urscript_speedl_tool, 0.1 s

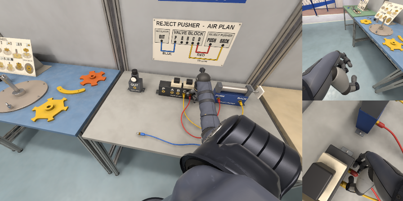R 265 599 625, -52 78 36, 82 57 -6, 15, tips 17 26 107, 17 68 108, 7 43 70, -10 42 60, -22 41 54. L -545 398 -52, 19 81 56, 97 -8 -22, 14, tips 17 -26 107, 17 -68 108, 7 -43 74, -10 -40 66, -21 -39 60. Base. Head -42 45. Camera 636, 0 71 70, 100 0 0

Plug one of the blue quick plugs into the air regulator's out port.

speedl(in_tool([-0.007, 0.000, -0.032, 0.00, 0.00, 0.00]), a=5) # right
rq_move(218) # right
set_thumb([0.000, 0.000, 0.000]) # right
set_index([0.000, 0.000, 0.000]) # right
set_middle([0.000, 0.000, 0.000]) # right
set_ring([0.000, 0.007, 0.016]) # right
set_little([0.000, 0.000, 0.000]) # right
speedl(in_tool([0.000, 0.000, 0.000, 0.00, 0.00, 0.00]), a=5) # left
rq_move(216) # left
set_thumb([0.000, 0.000, 0.000]) # left
set_index([0.000, 0.000, 0.000]) # left
set_middle([0.000, 0.000, 0.000]) # left
set_ring([0.000, 0.000, 0.000]) # left
set_little([0.000, 0.000, 0.000]) # left
set_base([0.000, 0.000, 0.00])
set_head([0.00, 0.00])
